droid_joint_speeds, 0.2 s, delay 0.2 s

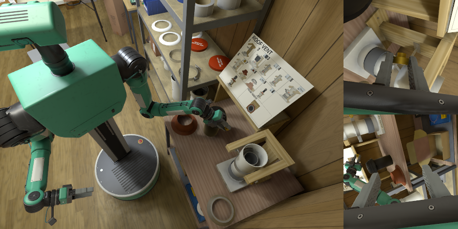R joints -35 3 26 133 80 -88 16, 287 -219 922, 38 81 -44, -22 -38 -90, 68. L joints -3 4 29 127 3 -70 93, 500 504 980, 72 40 -56, 50 26 83, 24. Torso joints 735. Base. Camera 665 -17 1813, -43 35 -83, 65 76 -1

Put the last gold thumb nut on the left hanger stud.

[0.00, 0.00, 0.00, 0.00, 0.00, 0.00, 0.00, 0.38, -0.07, 0.10, -0.47, -0.40, -0.15, 0.77, -0.29, 1.00, -0.001, 0.000, 0.000, 0.00]
